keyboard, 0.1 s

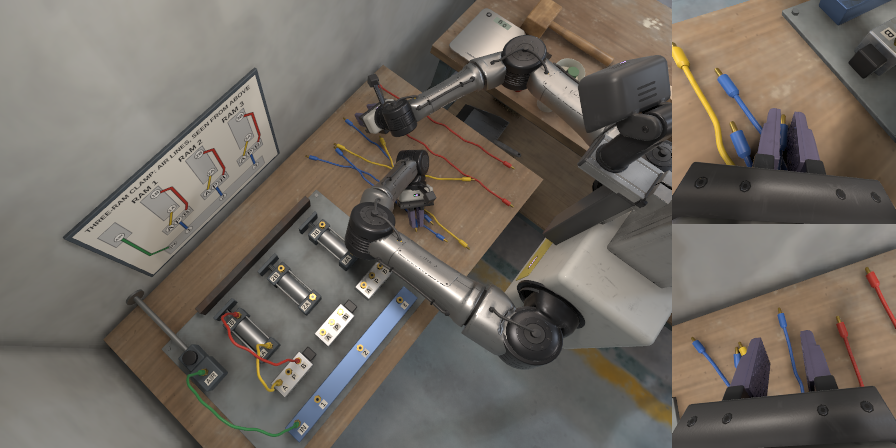R 89 1053 674, -44 73 52, 77 0 64, 35. L 234 1144 375, 11 56 -82, -99 2 -12, 11. Base. Camera 1170, 0 95 31, 100 0 0

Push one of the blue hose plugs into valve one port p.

L> d6 r12 w3 q2 x11
